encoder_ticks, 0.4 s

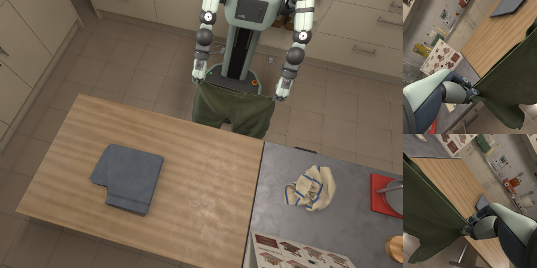R joints 156 -10 2 110 -3 -9 10, 546 -151 213, -1 0 -100, 100 -1 -1, 0, tips 13 32 105, 18 43 106, 3 41 106, -11 38 102. L joints 155 -11 -10 110 -15 -8 7, 549 191 215, 0 0 -100, -100 1 0, 0, tips 18 -38 104, 19 -46 107, 4 -32 101, -10 -38 102. Torso joints 687. Base. Camera 1171 -28 1142, -37 -6 -93, -23 97 3
3825,1938,2068,3296,2016,1941,2160,0,13,32,105,18,43,106,3,41,106,-11,38,102,3810,1918,1932,3294,1880,1955,2128,0,18,-38,104,19,-46,107,4,-32,101,-10,-38,102,687,0,0,2048

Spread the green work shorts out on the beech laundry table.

3835,1942,2070,3293,2017,1927,2158,0,20,76,74,14,16,90,5,25,96,-11,39,103,3819,1920,1931,3291,1879,1943,2127,0,20,-76,75,14,-14,88,5,-27,98,-10,-39,102,664,0,0,2048
